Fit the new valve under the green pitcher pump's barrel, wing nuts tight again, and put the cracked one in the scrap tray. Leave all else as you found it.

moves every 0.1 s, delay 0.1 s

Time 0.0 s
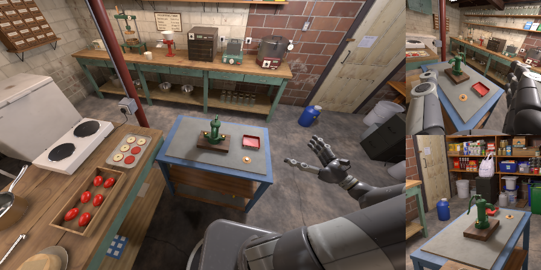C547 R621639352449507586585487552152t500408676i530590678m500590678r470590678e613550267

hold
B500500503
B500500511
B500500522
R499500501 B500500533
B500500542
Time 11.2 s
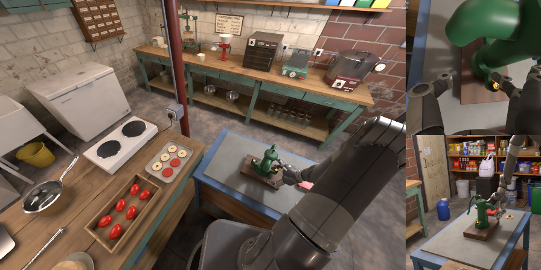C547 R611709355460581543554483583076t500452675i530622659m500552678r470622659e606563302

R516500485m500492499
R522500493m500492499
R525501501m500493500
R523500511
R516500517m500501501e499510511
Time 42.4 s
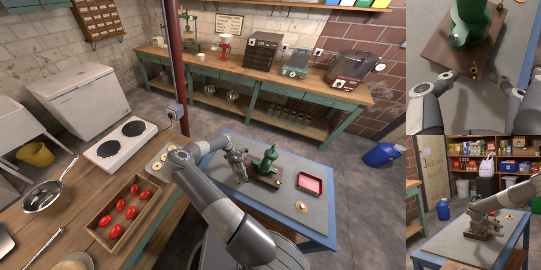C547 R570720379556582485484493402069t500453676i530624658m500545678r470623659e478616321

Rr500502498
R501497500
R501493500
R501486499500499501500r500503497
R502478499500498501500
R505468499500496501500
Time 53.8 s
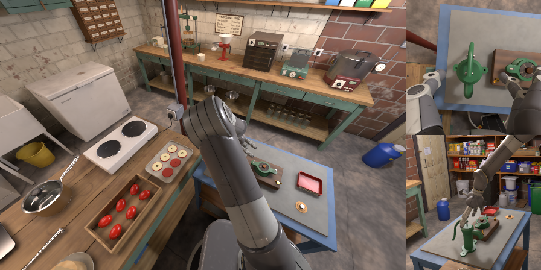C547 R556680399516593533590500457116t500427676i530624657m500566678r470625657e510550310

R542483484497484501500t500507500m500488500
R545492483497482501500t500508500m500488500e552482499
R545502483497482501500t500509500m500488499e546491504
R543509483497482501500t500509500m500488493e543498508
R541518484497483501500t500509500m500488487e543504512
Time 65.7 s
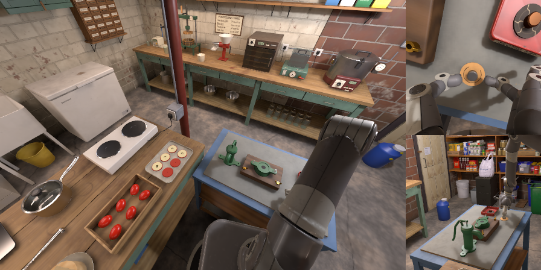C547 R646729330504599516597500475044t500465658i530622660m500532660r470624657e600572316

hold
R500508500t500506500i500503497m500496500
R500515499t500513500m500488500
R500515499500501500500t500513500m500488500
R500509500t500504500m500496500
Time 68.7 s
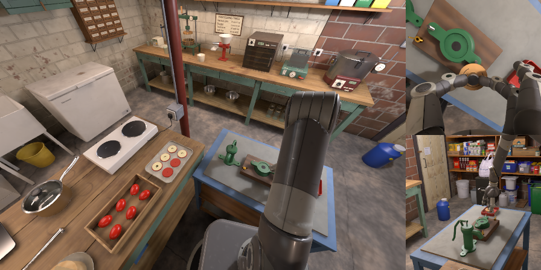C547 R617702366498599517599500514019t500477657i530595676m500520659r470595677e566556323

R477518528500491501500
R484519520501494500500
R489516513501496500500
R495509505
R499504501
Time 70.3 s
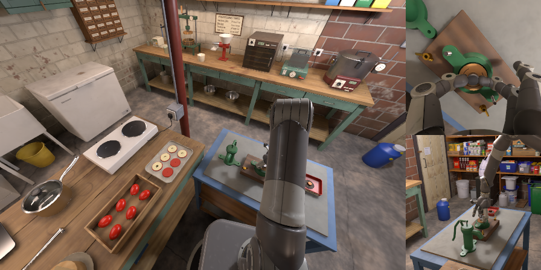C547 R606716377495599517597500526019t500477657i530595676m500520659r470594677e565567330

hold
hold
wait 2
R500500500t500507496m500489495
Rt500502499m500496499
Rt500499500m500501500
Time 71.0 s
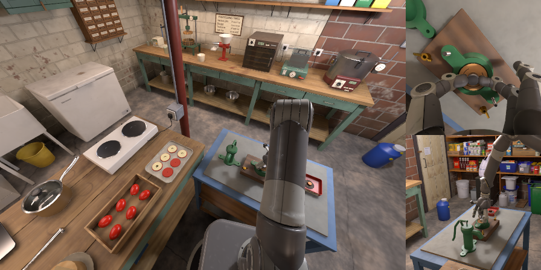C547 R606716377495598517596500526020t500477657i530595676m500520660r470594677e565567331

Rt500498500m500502500
Rt500497500m500503500
Rt500496500m500503499
Rt500492500i500514493m500508500r500515492
Rt500494500i500517491m500506500r500519489
Ri500521488r500519489
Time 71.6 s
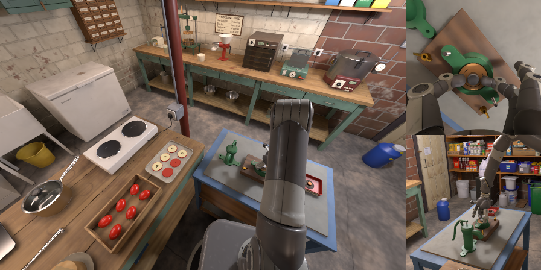C547 R606716377495598517596500526035t500470657i530605671m500528660r470605671e565567331

Ri500518488r500516489
Ri500512490r500512491
Ri500507494r500508493
Ri500505496
R500496500i500504497
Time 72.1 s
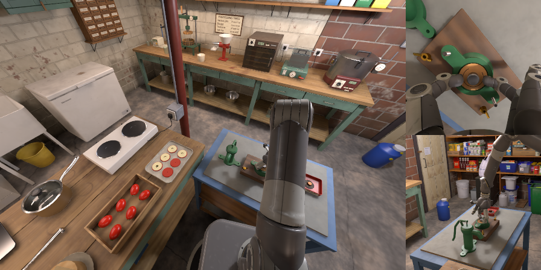C547 R606716377495598517596500526038t500468657i530621661m500529660r470622659e565567331

R499491500i500503497r500504496
R497483501500501500500
R493474503500503500500
R487465505499505500500
R482459507498507499500
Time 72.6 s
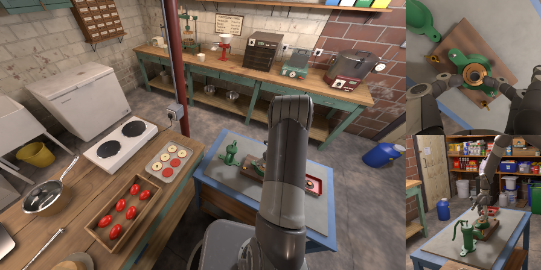C547 R603705379496599517598500522038t500468657i530625657m500529660r470621660e558560327

R476455511498510499500
R471454513498512500500
R468458514498513500500
R464463516497514500500
R458473518497517500500
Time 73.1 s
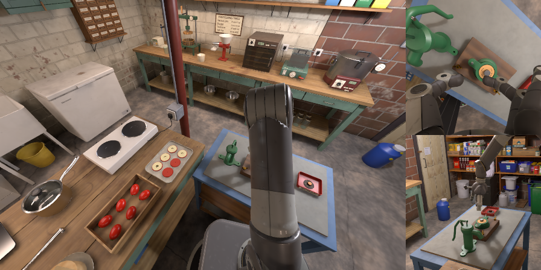C547 R587681386500599514600500499038t500468657i530625657m500529660r470621660e536550320

R453483521497519500500
R450494523497520500500
R450503522497520501500e458523506
R455507520497519501500
R461508517498516501500
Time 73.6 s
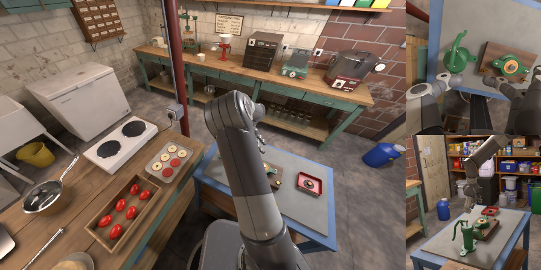C547 R564678396503600508594500465038t500468657i530625657m500529660r470621660e517556320

R473507512499511501500
R484505508499507501500
R492502504
hold
R500500499501500500500
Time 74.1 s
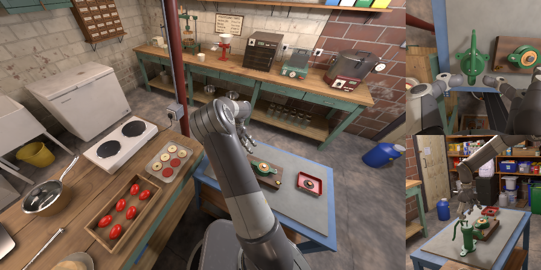C547 R553680401504600505587500451038t500468657i530625657m500529660r470621660e508564322

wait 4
R501500500
hold
R501500500
hold
hold
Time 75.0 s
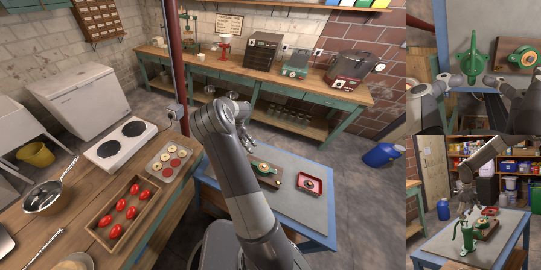C547 R553680401504600506587500451038t500468657i530625657m500529660r470621660e508563322

hold
Rt500498503i500498502m500503503r500503497
Rt500489512i500490508m500516513r500496504
Rt500464521i500478515m500538519r500482512
Rt500452517i500473517m500547515r500473516
Rt500452507i500475514m500540506r500476513
Rr500485507
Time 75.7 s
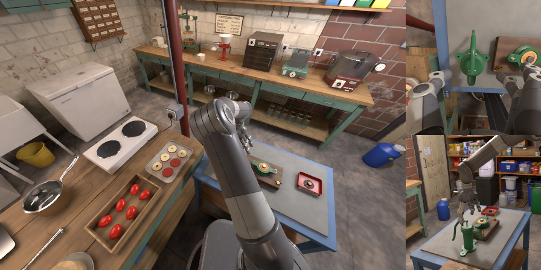C547 R553680401504600506587500451130t500423679i530599674m500577680r470598675e508563322

Rt500484497m500512499r500493503
Rm500507498
Rm500505499
R500502500t500507499i500491500m500492499r500491500
R500506500t500511500i500488500m500488500r500487500
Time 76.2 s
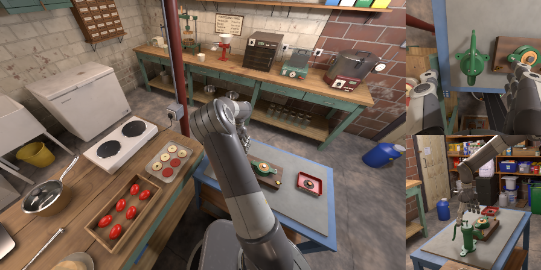C547 R553681401504600506587500451152t500409676i530589678m500588678r470589678e508564322

R500513500t500511500i500489500m500488500r500488500
R500520501t500509500i500489500m500489500r500489500
R500524501t500508500i500489500m500489500r500488500
R500524501t500507500i500489500m500489500r500489500
R500524500t500507500i500489500m500489500r500489500
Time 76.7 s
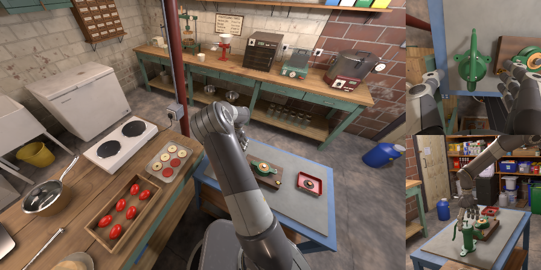C547 R553691402504600506587500451121t500424677i530570678m500568678r470568678e508569326

R500524501500500500500t500507499i500489500m500489500r500489500
R500521501t500507499i500489500m500489500r500488500
R500515501t500508499i500489500m500489500r500488500
R500508500t500509500i500489500m500488500r500488500
Rt500510500i500489500m500488500r500488500
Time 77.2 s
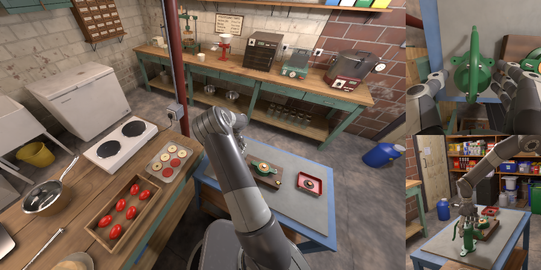C547 R553701402504600505587499451097t500433676i530555678m500554678r470553678e509575329

R500500500t500511500i500488500m500488500r500488500
Rt500511500i500488500m500488500r500488500
Rt500511500i500488500m500500499r500488500
Rt500510500i500495500m500501500r500495500
R499500500t500512500i500494500r500495500
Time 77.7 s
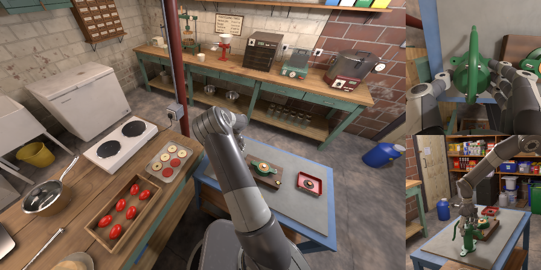C547 R553701402504600506587500451074t500448676i530537678m500545678r470535678e508575330

Rt500504499i500497499m500495499r500498499
Rt500513498i500492498m500487498r500492498
Rt500524495i500487497m500481497r500486497
Rt500528494i500487497m500481497r500486497
Rt500530493i500486497m500479496r500485496
Rt500530493i500486497m500479496
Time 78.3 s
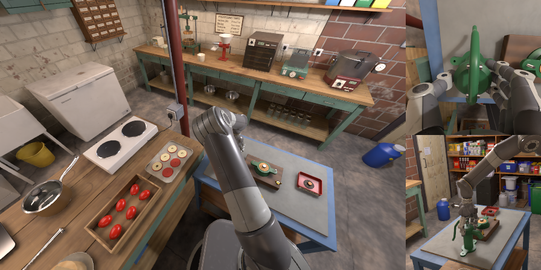C547 R553702402504600506587500451069t500451676i530533678m500544678r470532677e509575329

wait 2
R500496500
R501492499
R501487499
R502477499
R503467499t500530493i500485496m500480497r500485496
R506455497
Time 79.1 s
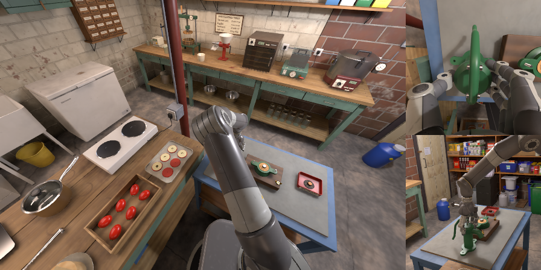C547 R554697401504600506587500451069t500451676i530533678m500544678r470532678e509571327

R509451495
R514453493
R519458491
R525464489e511484492
R531471485e513486495
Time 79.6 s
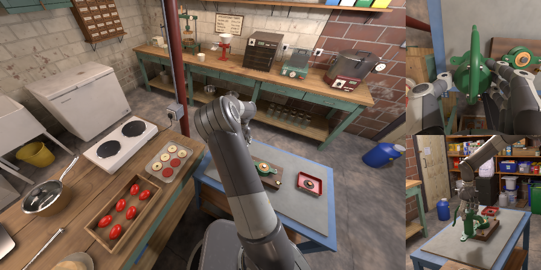C547 R561676398504600506587500451069t500451676i530533678m500544678r470532678e512559320

R535479482e518487497
R539484481e521488499
R542490480e523491501
R542492480e524493502
R541494480499500500500e524495502
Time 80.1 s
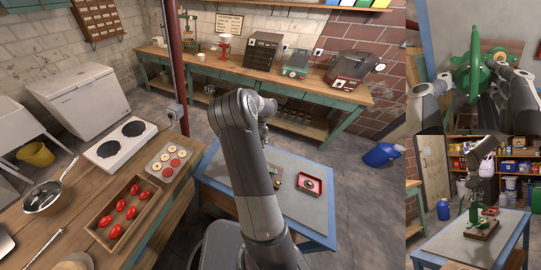C547 R582670388504600506587500451069t500451676i530533678m500544678r470532678e523553319

R541495480
R538496481
R534497483
R526498487
R517498490
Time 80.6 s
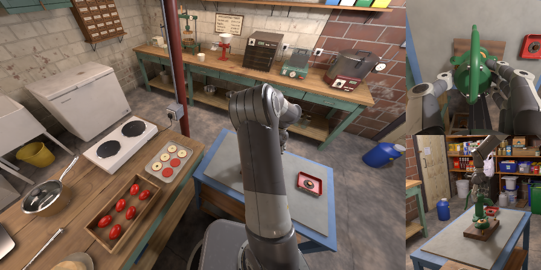C547 R602670379503600505587500451069t500451676i530533678m500544678r470532678e535552321

R509498494
R503497497
hold
hold
hold
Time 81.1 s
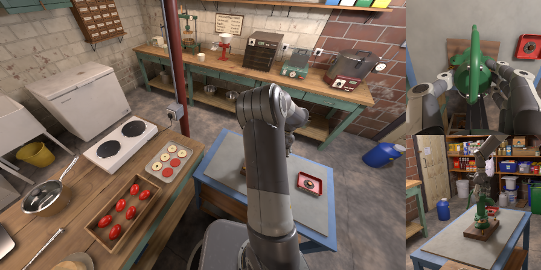C547 R606672377504600505587499451069t500451676i530533678m500544678r470532678e536552321

hold
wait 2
R499494498
R499493498
hold
hold
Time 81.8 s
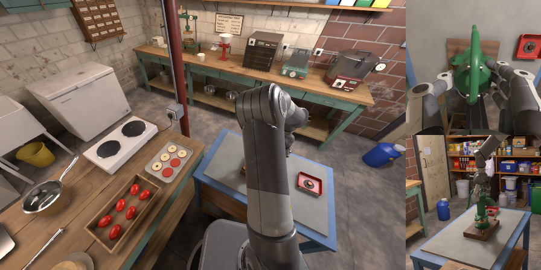C547 R606672376504600505587499451069t500451676i530533678m500544678r470532678e536552321

hold
R499496499
R499499499
R500501499
R500503499499501500500
R500503499
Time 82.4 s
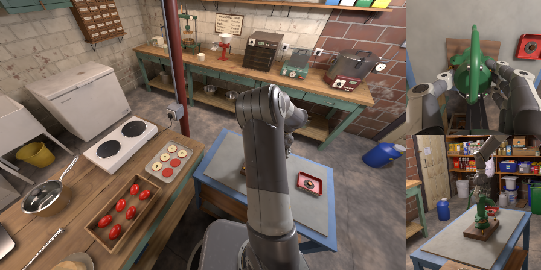C547 R606675376504600505587499450069t500451676i530533678m500544678r470532678e536553322

R499502499
R499499499
R499498499
R500496499
hold
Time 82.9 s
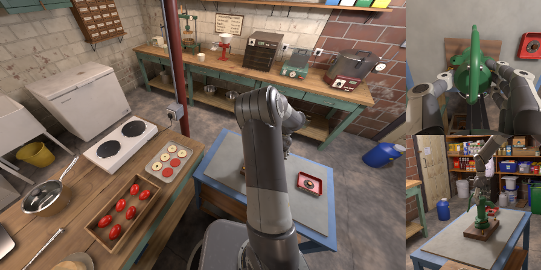C547 R606678377504600504587499450069t500451676i530533678m500544678r470532678e537555324

hold
R499495499
R499498499
R499501499
R500502499
R500502499
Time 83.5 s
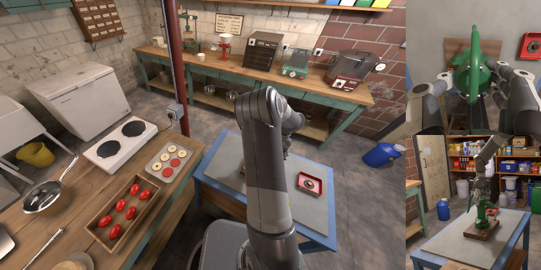C547 R606680376504600504587499450069t500451676i530533678m500544678r470532678e537556325

R500501499
R499499499
R500497499
hold
hold
